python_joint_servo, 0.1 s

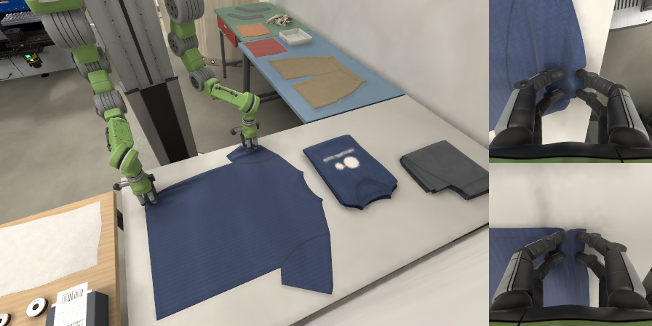R joints 5 -28 64 58 142 115 -32, 437 -231 15, 1 0 -100, -98 19 -1, 17, tips 18 -17 146, 18 17 146, -18 16 146, -18 -17 146. L joints 13 -24 49 75 42 -123 19, 413 275 15, 1 0 -100, -98 19 -1, 17, tips 18 16 145, 18 -17 146, -18 -17 146, -18 17 146. Torso joints 759. Base. Camera 1043 -143 817, -53 33 -78, 54 84 -1
right.servo_j([0.091, -0.480, 1.108, 1.014, 2.475, 2.003, -0.567])
right.gripper.move(0.017)
right.move_thumb(0.018, -0.017, 0.146)
right.move_index(0.018, 0.017, 0.146)
right.move_middle(-0.018, 0.016, 0.146)
right.move_ring(-0.018, -0.017, 0.146)
left.servo_j([0.226, -0.420, 0.847, 1.304, 0.739, -2.139, 0.325])
left.gripper.move(0.017)
left.move_thumb(0.018, 0.016, 0.145)
left.move_index(0.018, -0.017, 0.146)
left.move_middle(-0.018, -0.017, 0.146)
left.move_ring(-0.018, 0.017, 0.146)
torso.move(0.759)
base.move(0.000, 0.000, 0.000)

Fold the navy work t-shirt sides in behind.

right.servo_j([0.091, -0.476, 1.103, 1.008, 2.477, 2.001, -0.567])
right.gripper.move(0.020)
right.move_thumb(0.018, -0.018, 0.147)
right.move_index(0.018, 0.018, 0.147)
right.move_middle(-0.018, 0.018, 0.147)
right.move_ring(-0.018, -0.018, 0.147)
left.servo_j([0.226, -0.421, 0.842, 1.302, 0.735, -2.135, 0.323])
left.gripper.move(0.016)
left.move_thumb(0.018, 0.015, 0.145)
left.move_index(0.018, -0.013, 0.145)
left.move_middle(-0.018, -0.013, 0.145)
left.move_ring(-0.018, 0.013, 0.145)
